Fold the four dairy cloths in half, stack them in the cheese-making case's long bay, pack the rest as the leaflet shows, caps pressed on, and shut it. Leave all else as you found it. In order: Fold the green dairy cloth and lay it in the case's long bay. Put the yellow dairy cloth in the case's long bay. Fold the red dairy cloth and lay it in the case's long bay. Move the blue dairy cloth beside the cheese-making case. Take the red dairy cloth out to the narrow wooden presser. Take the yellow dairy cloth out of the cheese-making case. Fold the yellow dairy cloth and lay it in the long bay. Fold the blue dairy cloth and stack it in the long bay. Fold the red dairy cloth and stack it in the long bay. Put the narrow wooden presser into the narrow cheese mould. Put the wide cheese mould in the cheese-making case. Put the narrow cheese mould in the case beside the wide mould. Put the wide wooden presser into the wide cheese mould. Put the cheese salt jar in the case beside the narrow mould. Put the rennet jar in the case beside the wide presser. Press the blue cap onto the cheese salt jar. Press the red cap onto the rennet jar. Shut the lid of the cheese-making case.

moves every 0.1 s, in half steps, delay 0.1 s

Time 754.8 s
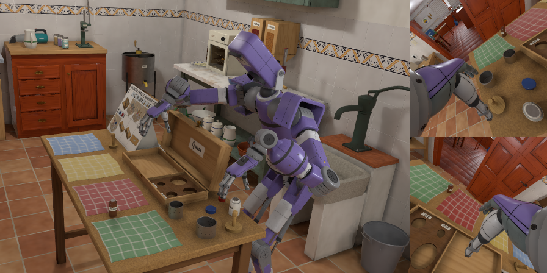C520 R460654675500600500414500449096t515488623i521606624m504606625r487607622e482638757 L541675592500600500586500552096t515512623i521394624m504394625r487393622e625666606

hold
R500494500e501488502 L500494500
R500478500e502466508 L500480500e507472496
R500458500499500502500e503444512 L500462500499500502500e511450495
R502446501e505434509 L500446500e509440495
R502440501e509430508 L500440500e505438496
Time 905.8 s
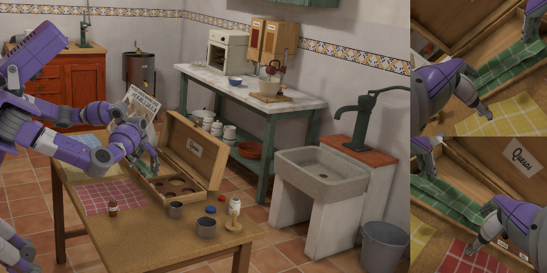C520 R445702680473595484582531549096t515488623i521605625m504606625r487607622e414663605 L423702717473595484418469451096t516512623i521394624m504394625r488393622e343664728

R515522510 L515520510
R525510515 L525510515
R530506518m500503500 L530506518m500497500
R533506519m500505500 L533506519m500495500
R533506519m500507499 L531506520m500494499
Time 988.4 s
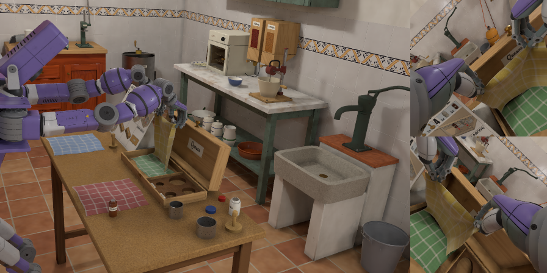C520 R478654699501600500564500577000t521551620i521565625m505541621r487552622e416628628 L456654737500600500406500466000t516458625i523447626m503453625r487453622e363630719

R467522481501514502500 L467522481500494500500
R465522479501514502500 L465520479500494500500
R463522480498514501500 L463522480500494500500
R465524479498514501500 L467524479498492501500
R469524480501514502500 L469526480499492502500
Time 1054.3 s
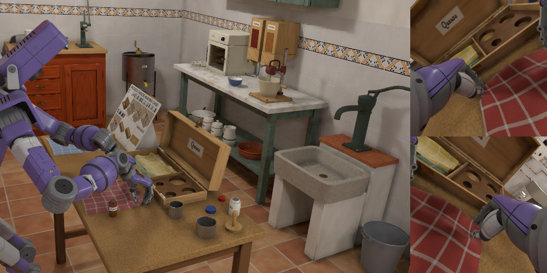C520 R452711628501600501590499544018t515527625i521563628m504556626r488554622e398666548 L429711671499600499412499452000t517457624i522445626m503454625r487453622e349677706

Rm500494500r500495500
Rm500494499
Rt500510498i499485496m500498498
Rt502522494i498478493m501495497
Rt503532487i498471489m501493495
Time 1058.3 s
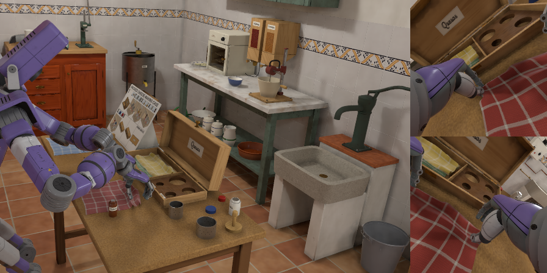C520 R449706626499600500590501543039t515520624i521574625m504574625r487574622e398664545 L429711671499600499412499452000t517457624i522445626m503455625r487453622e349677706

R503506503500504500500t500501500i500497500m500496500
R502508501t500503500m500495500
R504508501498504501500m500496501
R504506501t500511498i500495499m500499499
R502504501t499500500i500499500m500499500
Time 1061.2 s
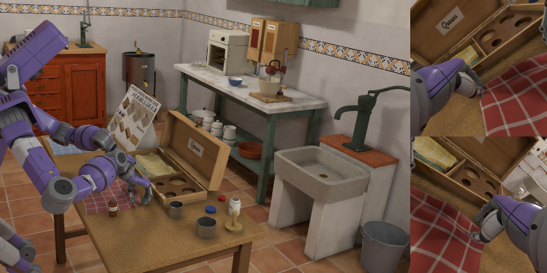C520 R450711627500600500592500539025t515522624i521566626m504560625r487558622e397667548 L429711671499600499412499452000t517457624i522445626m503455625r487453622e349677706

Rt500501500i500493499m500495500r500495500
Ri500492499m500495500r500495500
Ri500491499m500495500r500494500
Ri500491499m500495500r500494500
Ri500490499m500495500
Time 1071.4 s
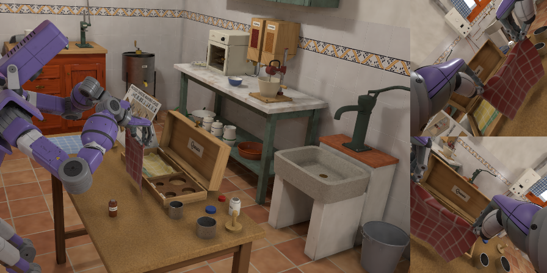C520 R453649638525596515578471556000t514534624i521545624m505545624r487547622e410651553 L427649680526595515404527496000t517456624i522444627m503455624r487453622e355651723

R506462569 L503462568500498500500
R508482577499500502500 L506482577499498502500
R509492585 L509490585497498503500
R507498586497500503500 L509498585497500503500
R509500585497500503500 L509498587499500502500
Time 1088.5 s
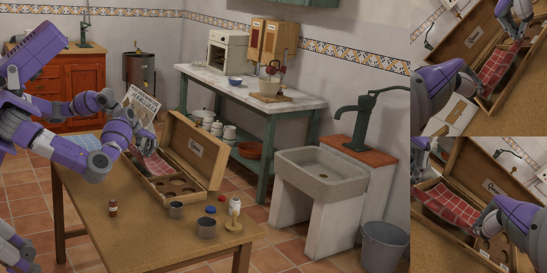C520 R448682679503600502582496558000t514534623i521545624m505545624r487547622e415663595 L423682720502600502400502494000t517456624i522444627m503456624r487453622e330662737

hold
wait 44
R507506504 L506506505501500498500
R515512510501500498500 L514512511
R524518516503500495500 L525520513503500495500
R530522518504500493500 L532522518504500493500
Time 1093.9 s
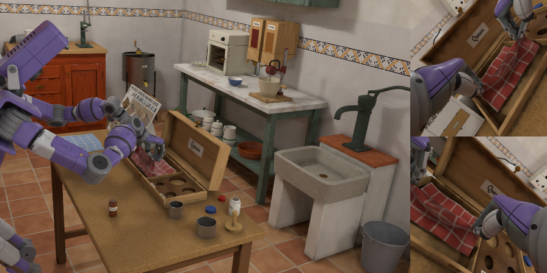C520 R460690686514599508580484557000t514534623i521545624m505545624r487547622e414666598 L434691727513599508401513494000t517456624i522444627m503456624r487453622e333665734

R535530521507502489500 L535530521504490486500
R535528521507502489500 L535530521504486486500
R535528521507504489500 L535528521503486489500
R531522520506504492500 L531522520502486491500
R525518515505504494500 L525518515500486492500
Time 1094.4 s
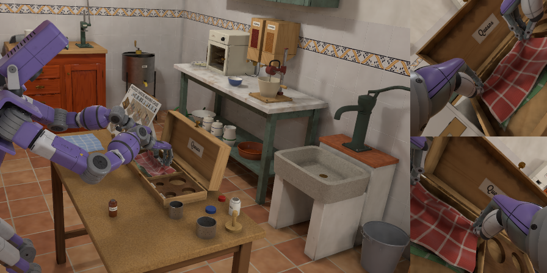C520 R470698692522597513580474554000t514534623i521545624m505545624r487547622e412667602 L444698733522597513404524485000t517456624i522444627m503456624r487453622e336669729

R520512511 L518512511500490494500
R512508507503502497500 L512508507501494496500
R506502505 L507504504501496498500
hold
hold
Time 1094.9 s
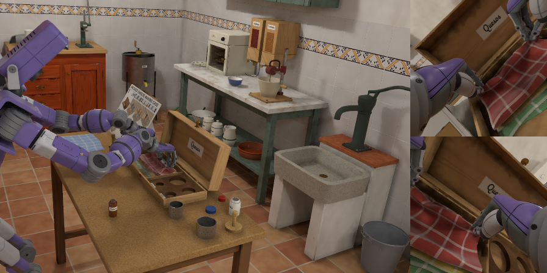C520 R474700694525596515580471552000t514534623i521545624m505545624r487547622e411668606 L448701735525596515406527478000t517456624i522444627m503456624r487453622e339670726

hold
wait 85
Rt504529488i498485492m500493496r500501500 Lt502473486i498521491m502505497r500499500
Rt503517494i500499499m500503499r500508501 Lt500487493i498510495m501497499r500493500
Rt501500500i500513502m500514501r500513501 L498500499t499507499i500496498m499482502r500488500
Rt501492501i500518502m501520502r500518500 Lt498518501i502486500m500480501r500479502
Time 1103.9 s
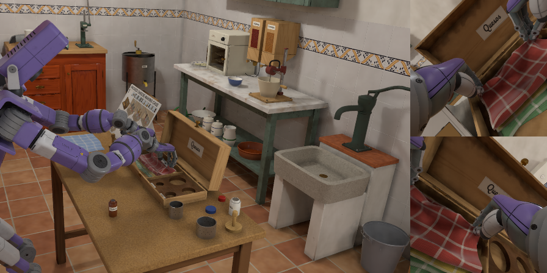C520 R474700694525596515580471552000t514536623i521548625m503547624r487551622e411668606 L448701735525596515406528478000t517456623i520443626m504454624r487449622e339670726

Rt501488501i499519500m501515500 Lt497520501i501489499m500480501r500485500
Rt500490501m500511500 Lt498515501m501489500r500492499
Rt500496501i500505500m500505500r500504500 Lt500505500i500499499m500496500r500498498
Li500501500
R498500499t500501500 Lm500501500
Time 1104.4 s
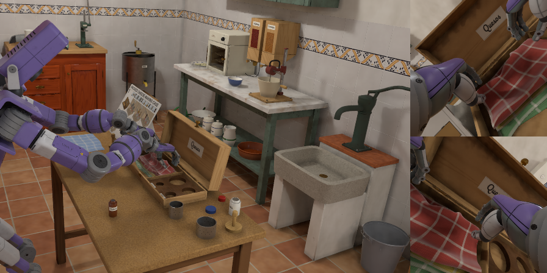C520 R474700694525596515580471552027t515525625i521568626m504567625r487567622e411668606 L448701735525596515406528478028t515475624i521432625m504432625r487433621e339671726

hold
R497502497 L498500499
R497502497 L495500497
R498500499
R498498501
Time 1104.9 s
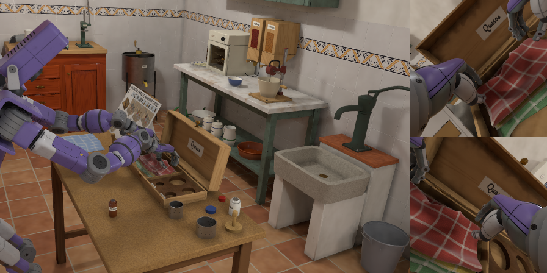C520 R473700694525596515580471552026t515527624i521567626m504568625r487568622e411669605 L447701735525596515406528478027t515474624i521433625m504433625r487432621e338671726

hold
L499500498
hold
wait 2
R498486499499500502500 L498486501497498503500
R498472499496500507500 L498470499495494506500
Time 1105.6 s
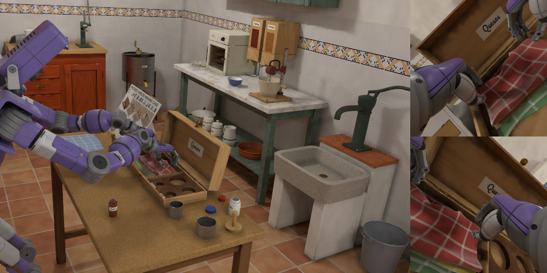C520 R473700694525596515580471552026t515527624i521567626m504568625r487568622e411669605 L447701734525596515406528478027t515474624i521433625m504433625r487432621e338671726

R494458495495502510500 L493456496492488509500
R487456491493504512500 L487454491490484509500
R480450487491504513500 L480448487488482510500
R471454486492504515500e515474500 L470454484488480514500e511480507
R459462483492504517500e512478497 L459462483488482516500e503482512
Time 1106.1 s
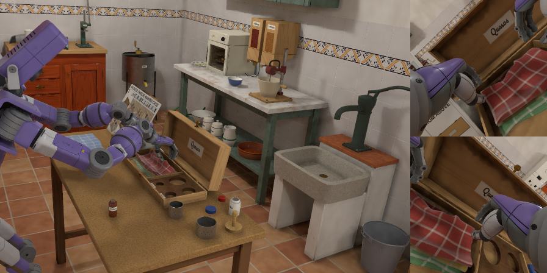C520 R470690692517598510583481552026t515527624i521567626m504568625r487568622e414664606 L444690733517598510408519466026t515474624i521433625m504433625r487432621e341667727

R451474481491504517500 L449472484490484515500
R449480482490504515500 L447480484490488515500
R452486485491502513500 L452484485491490513500
R466492489493502511500 L466490489493494511500
R477496494494502508500 L477494494496496507500
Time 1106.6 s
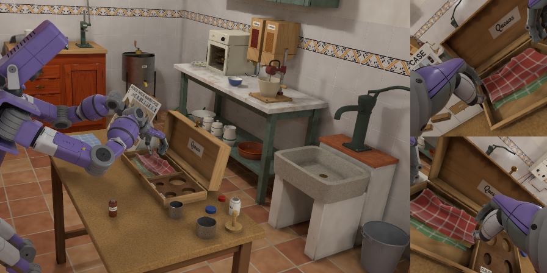C520 R457683687504600503587496550026t515527624i521567626m504568625r487568622e415661605 L431683728503600502412504453026t515474624i521433625m504433625r487432621e340665729

R489496497 L489498497497498505500
R496498499 L496500499
hold
hold
L500500500
B500502500
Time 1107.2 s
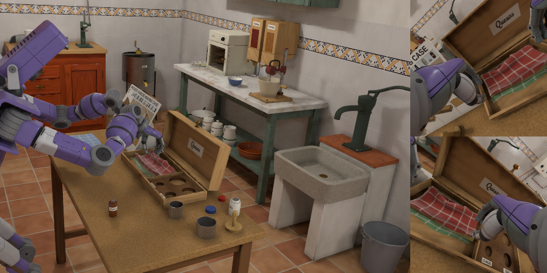C520 R454682686500600500587500549026t515527624i521567626m504568625r487568622e415660605 L428682727500600500413499451026t515474624i521433625m504433625r487432621e339665730

B499505500
B498508500
B497511500
B496514500
B495518500
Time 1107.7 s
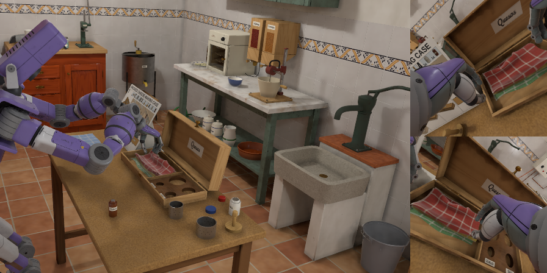C520 R451682689500600500587500549026t515527624i521567626m504568625r487568622e413660608 L425682730500600500413499451026t515474624i521433625m504433625r487432621e337665732

B494521500
B494524500
B493526500
B492529500
B492531500
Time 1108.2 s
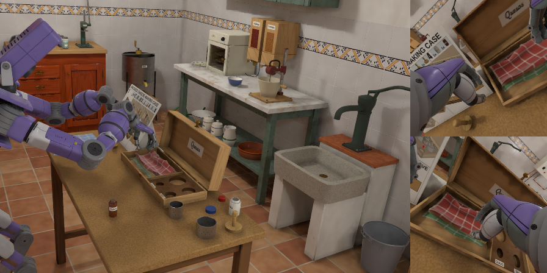C520 R443682698500600500587500549026t515527624i521567626m504568625r487568622e405660616 L416682739500600500413499451026t515474624i521433625m504433625r487432621e329665740

B492533500
B491535500
B490536500
B490537500
B490539500
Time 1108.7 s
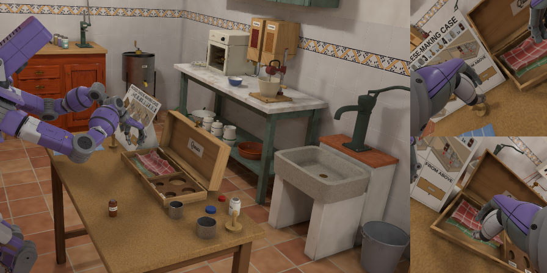C520 R429682712500600500587500549026t515527624i521567626m504568625r487568622e392660629 L403682752500600500413499451026t515474624i521433625m504433625r487432621e316665753

B490540500
B489540500
B489540500
B489540500
B490539500
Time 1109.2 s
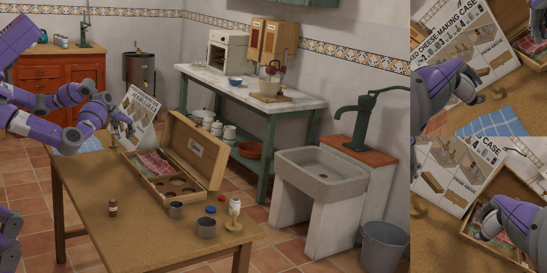C520 R414682727500600500587500549026t515527624i521567626m504568625r487568622e376660645 L387682768500600500413500451026t515474624i521433625m504433625r487432621e300665769

B490539500
B490537501
B490536501
B491535500
B491534500
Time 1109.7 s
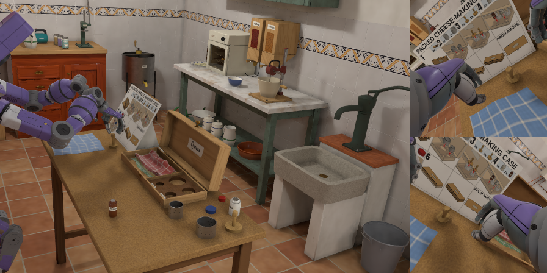C520 R399682742500600500587500549026t515527624i521567626m504568625r487568622e362660660 L373682783500600500413499451026t515474624i521433625m504433625r487432621e285665784

B492532500
B492529500
B493527500
B494524500
B495521500
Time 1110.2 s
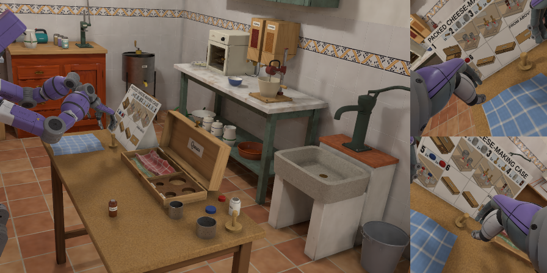C520 R387682754500600500587500549026t515527624i521567626m504568625r487568622e350660672 L361682795500600500413500451026t515474624i521433625m504433625r487432621e273665796

B495518500
B496515500
B497512500
B498509500
B498506500
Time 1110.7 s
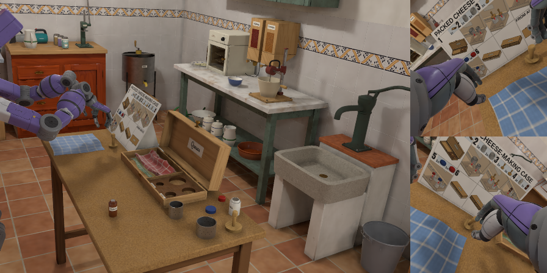C520 R381682760500600500587500549026t515527624i521567626m504568625r487568622e343660679 L355682801500600499413500451026t515474624i521433625m504433625r487432621e267665803

hold
hold
hold
hold
hold
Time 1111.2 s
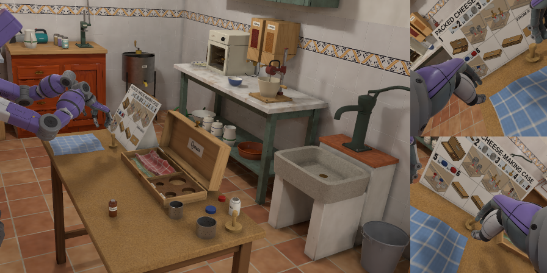C520 R381682761500600500587500549026t515527624i521567626m504568625r487568622e342660680 L354682802500600500413499451026t515474624i521433625m504433625r487432621e266665804

hold
hold
R498512499t500497500i500503500m500503500r500503499 L502512499t500504500i500495500m500495500r500496500
R495528497t500491500i500509500m500508500r500508499 L501528498t500510500i500490500m500490500r500490500
R491546497499502502500t500490500i500510500m500510500r500510500 L501546496501502502500i500490500m500490500
R489558497m500507500 L503558495
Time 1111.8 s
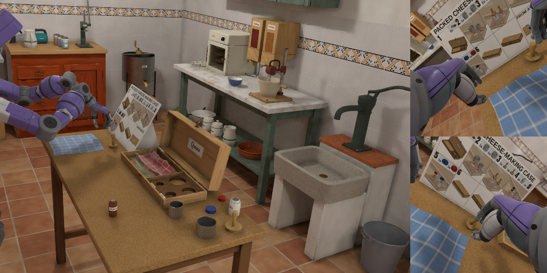C520 R380685761500600500587500549032t515524624i521570626m504571625r487571621e341662679 L354685801500600499413499451034t515478624i521429625m504428625r487428621e265666804

R487566498 L503566495498502501500
R488568495500502500500 L502566493498502501500
R493568498 L503568497
R498566501 L506566498
R501548502 L504548501
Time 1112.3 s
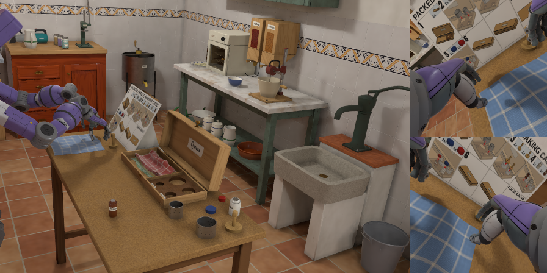C520 R377702760499600499588501548046t515516624i521578626m504578625r487578622e337670677 L355702800498600499412498453047t515484624i521422625m504422625r487422621e262673800

R500528500 L501528502
R500512500 L500510500
L500504500
hold
hold
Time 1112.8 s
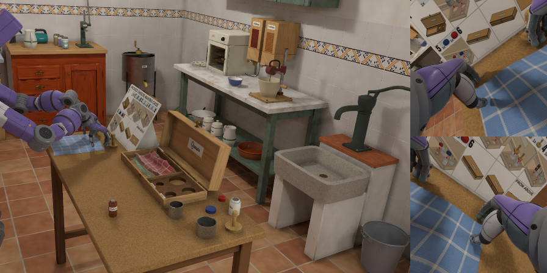C520 R377709760499600499588501548046t515516624i521578626m504578625r487578622e335673677 L356709800498600499412498452047t515484624i521422625m504422625r487422621e261675799

R500502500 L500502500
R500504500 L500506500
R500508500 L500510500
R500510500 L500510500
R500512500 L500512500
R500512500 L500512500
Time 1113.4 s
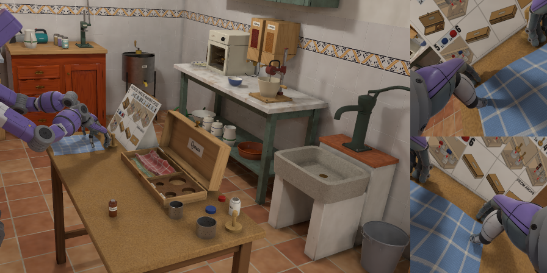C520 R377710760499600499588501548046t515516624i521578626m504578625r487578622e335673677 L356710800499600499412498452047t515484624i521422625m504422625r487422621e261676799

R500512500 L500508500
R500512500499500502500 L500508500
Re504496499
L500508500
Ri500501500m500501500 Lt500500501m500500501
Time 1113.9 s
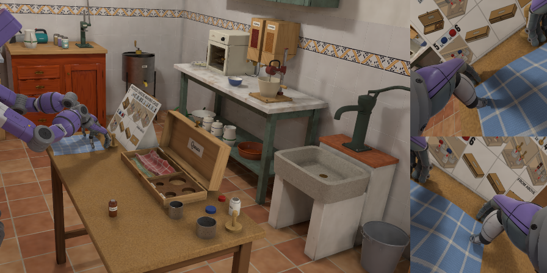C520 R378711760499600500588501548046t515516624i521577626m504577625r487578622e335673677 L356711800499600499412499452047t515484624i521422625m504422625r487422621e261676798

hold
R499510498t500504500i500497500m500497500r500497500 Lt500497501i500502501m500502501r500502500
Rt500505500i500495500m500495500r500495500 Lt500495500i500504500m500505500r500505500
Rr500495500 Lt500494500i500505500m500505500
Rt500505500i500495500m500495500r500494500 Lt500494500i500506500m500506500r500505500
Rt500505500i500494500m500495500r500494500 Lt500498500i500505500r500505500
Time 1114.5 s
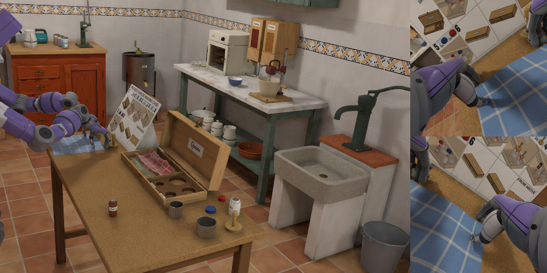C520 R378711760499600500588501548042t515518624i521577626m504573625r487574622e335673676 L356711800499600499412499452044t515484625i521425625m504423626r487426621e261676798

Rm500495500r500494500 Li500505500
Rt500505500m500495500r500494500 Li500506500m500506499r500504500
Rt500505500i500493499m500495500r500494500 Lt500499499i500505500m500506499r500504500
Rt500506500m500495500r500494500 Li500505500r500504500
Rm500495500r500494500 Li500506500m500505500r500504500
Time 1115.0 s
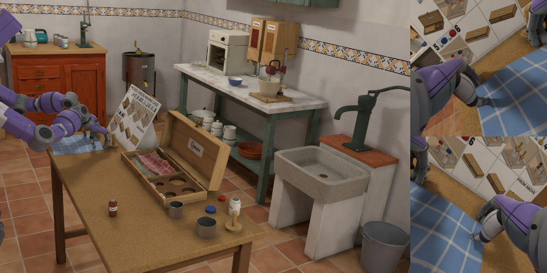C520 R378711760499600500588501547035t515521625i521576626m504566625r487565622e335673676 L356711800499600499412499452037t515483625i521433626m504428625r487432621e261676798

Rt501507500i500494500m500495500r500494500 Lm500505500r500504500
Rt501507499i500496500m500495500r500494500 Li500508499r500504500
Rt501502499i500496500m500495500r500494500 Li500509499m500505500r500504500
Ri500494500m500495500r500494500 Li500509499m500505500r500504500
Rm500495500r500494500 Li500510499m500505500r500504500
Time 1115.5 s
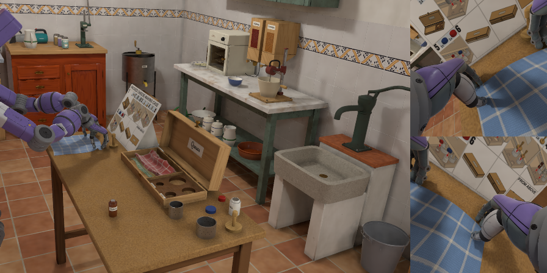C520 R377711760498600499588502548025t515524625i521569626m504559626r487556622e335673677 L356711801500600499412500452032t515482624i521435627m504435625r487439621e261676798

Ri500494500m500494500r500494499 Li500511498m500505500r500505500
Ri500493499m500494499r500495499 Li500512498m500505500r500505500
Ri500492499m500493499 Li500513498m500505500r500505500
Ri500493499m500493499 Li499512498m500505500r500505500
Ri500495500 Li499513497m500505500r500505500
